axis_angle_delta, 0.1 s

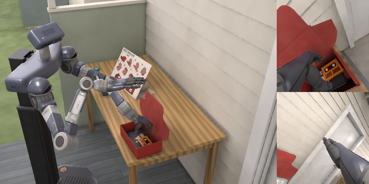R 557 -170 1261, 62 17 -76, 74 20 65, 30, tips 55 104 74, 27 144 97, 4 154 102, -17 145 98, -39 121 87. L 607 -47 910, 0 0 -100, -82 -57 0, 82, tips 15 2 124, 21 -95 126, 4 -95 126, -13 -96 122, -28 -97 106. Base. Camera 792 -1467 2085, -13 84 -52, 99 15 0

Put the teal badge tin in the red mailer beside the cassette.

right position: 0.0 0.0 0.0; rotation: -0.97 0.23 0.05 0.1; thumb: 0.0 0.0 0.0; index: 0.0 0.0 -0.1; middle: 0.0 0.0 0.0; ring: 0.0 0.0 0.0; little: -0.1 0.2 -0.4
left position: -0.3 0.6 0.8; rotation: 0.09 -0.40 -0.91 1.7; gripper: 8.2; thumb: 0.0 0.0 0.0; middle: 0.0 0.0 0.0; ring: 0.0 -0.1 0.0; little: 0.0 0.1 0.0
